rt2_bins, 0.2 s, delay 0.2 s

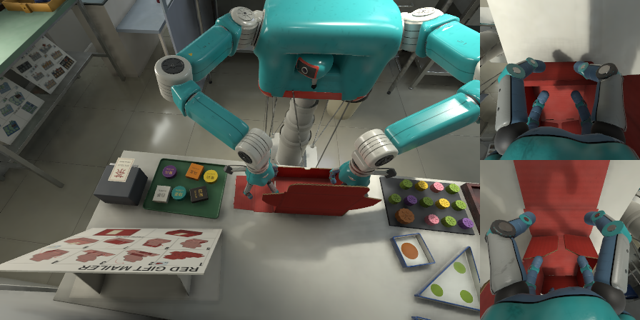R 498 -169 69, -1 14 -99, -74 67 10, 90, tips 0 -52 123, 51 0 123, 0 51 123, -52 0 123. L 487 82 67, 2 0 -100, 69 73 2, 56, tips 0 35 123, 36 0 123, 0 -35 123, -35 0 123. Base. Camera 815 -180 732, -52 -9 -85, -11 99 -4

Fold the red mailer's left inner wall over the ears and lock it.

0 128 128 128 128 128 128 74 128 128 128 128 128 128 128 128 128 128 128 128 128 137 127 128 129 128 141 128 128 128 128 128 128 128 128 128 128 128 128 128 128 128
